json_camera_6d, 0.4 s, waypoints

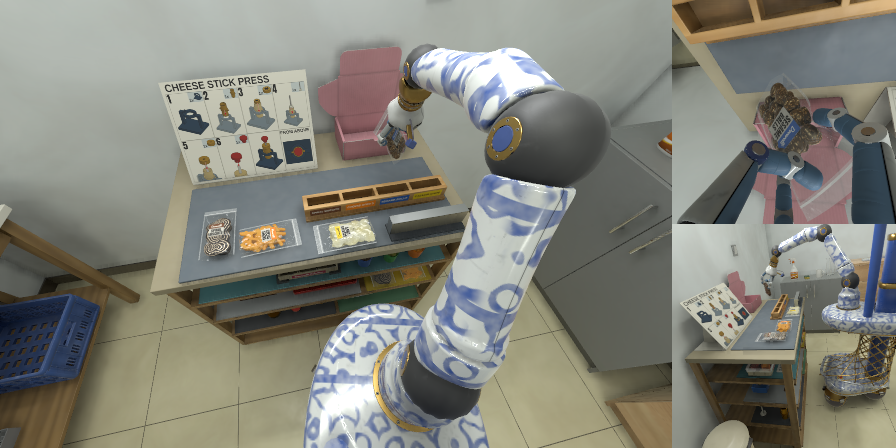R 175 -260 744, 3 16 99, -90 -43 10, 63, tips 0 28 103, 39 22 147, -39 22 147. Base. Camera 1437, 0 -58 -82
{"arm": {"position": [0.175, -0.260, 0.744], "rotation": [-0.438, 0.890, -0.127, -0.899, -0.428, 0.096], "gripper": 0.063, "thumb": [0.000, 0.028, 0.103], "index": [0.039, 0.022, 0.147], "middle": [-0.039, 0.022, 0.147]}, "base": [0.000, 0.000, 0.000]}

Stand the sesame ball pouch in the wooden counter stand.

{"arm": {"position": [0.165, -0.217, 0.712], "rotation": [-0.836, 0.542, -0.083, -0.549, -0.829, 0.106], "gripper": 0.060, "thumb": [0.000, 0.029, 0.102], "index": [0.037, 0.022, 0.147], "middle": [-0.037, 0.021, 0.146]}, "base": [0.000, 0.000, 0.000]}
